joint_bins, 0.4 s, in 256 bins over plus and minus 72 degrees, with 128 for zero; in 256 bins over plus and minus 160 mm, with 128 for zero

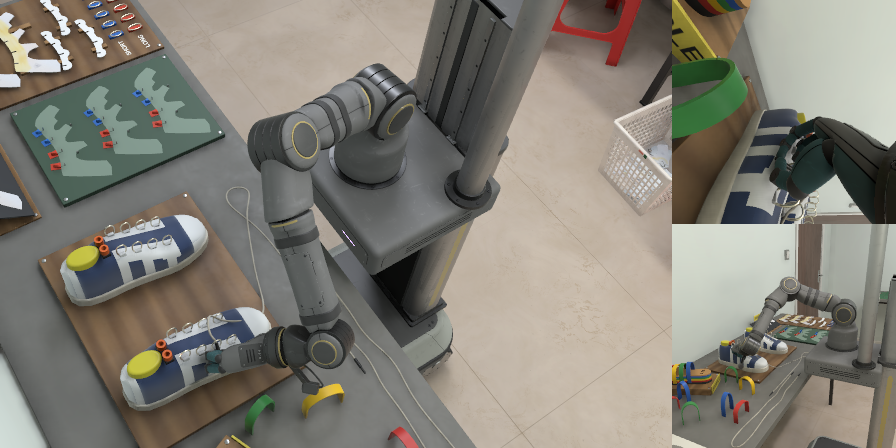R joints -8 64 47 96 70 -95 -78, 490 184 879, 16 -61 -78, 94 -14 30, 0, tips 15 33 90, 18 44 92, 6 37 60. Torso joints 576. Base. Camera 720 670 2103, -37 -41 -83, -82 56 9

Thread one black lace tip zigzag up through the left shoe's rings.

132 127 129 131 127 137 121 2 127 124 130 128 132 131 128 128 128 128 128 128 128
